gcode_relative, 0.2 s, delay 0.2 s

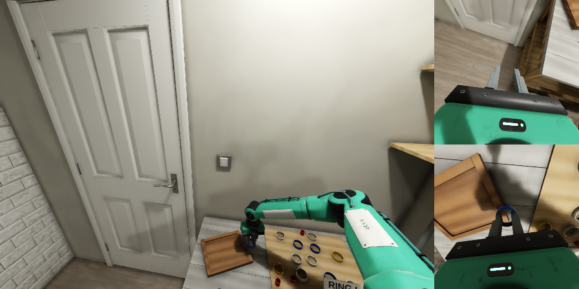R 588 -436 841, -1 0 -100, -33 -95 1, 21. L 434 189 863, 63 -27 -73, -40 -91 -1, 30. Base. Camera 140 -39 1603, 85 -38 -35, -41 -91 0

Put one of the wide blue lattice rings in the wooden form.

T1 G91 G1 X23.6 Y38.3 Z0.0 A0.1 B0.3 C2.2 S24.6
T2 G91 G1 X0.1 Y0.3 Z-0.1
